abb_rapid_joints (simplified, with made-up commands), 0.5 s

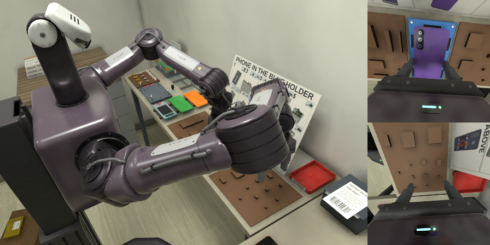R joints 123 38 -129 96 -70 23 54, 518 -235 88, 0 0 -100, 100 0 0, 79. L joints 108 8 -113 88 -71 18 -11, 484 -3 45, 0 0 -100, 0 -100 0, 76. Torso joints 676. Base. Camera 75 -651 723, 31 75 -58, 88 -45 -11
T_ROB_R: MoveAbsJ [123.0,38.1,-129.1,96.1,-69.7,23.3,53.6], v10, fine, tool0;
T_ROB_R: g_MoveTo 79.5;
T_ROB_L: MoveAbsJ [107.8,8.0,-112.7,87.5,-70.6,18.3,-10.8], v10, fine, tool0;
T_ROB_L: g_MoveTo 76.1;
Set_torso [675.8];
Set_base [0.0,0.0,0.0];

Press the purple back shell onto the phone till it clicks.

T_ROB_L: MoveAbsJ [106.8,7.9,-113.2,87.4,-69.7,17.1,-10.8], v20, fine, tool0;
T_ROB_L: g_MoveTo 66.2;
Set_base [0.1,0.0,0.0];
